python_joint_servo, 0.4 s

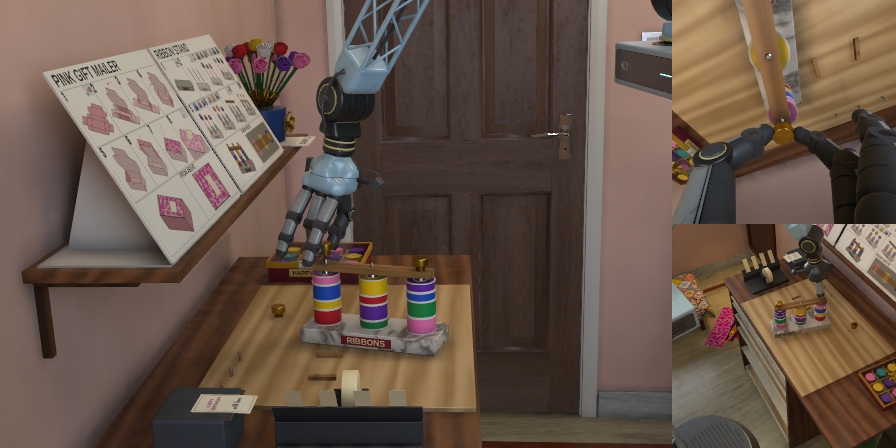R joints -28 65 -37 102 -106 -28 71, 760 -13 203, 18 -7 -98, 60 80 5, 23, tips 0 -26 175, 30 97 176, 0 21 177, -30 97 176. Torso joints 860. Camera 799 1703 680, -3 -97 -25, -100 5 -4
arm.servo_j([-0.496, 1.137, -0.652, 1.773, -1.843, -0.496, 1.231])
arm.gripper.move(0.023)
arm.move_thumb(0.000, -0.026, 0.175)
arm.move_index(0.030, 0.097, 0.176)
arm.move_middle(0.000, 0.021, 0.177)
arm.move_ring(-0.030, 0.097, 0.176)
torso.move(0.860)

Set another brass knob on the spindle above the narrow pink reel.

arm.servo_j([-0.485, 1.150, -0.636, 1.770, -1.822, -0.481, 1.209])
arm.gripper.move(0.009)
arm.move_thumb(0.000, -0.013, 0.171)
arm.move_middle(0.000, 0.003, 0.170)
arm.move_ring(-0.030, 0.096, 0.176)
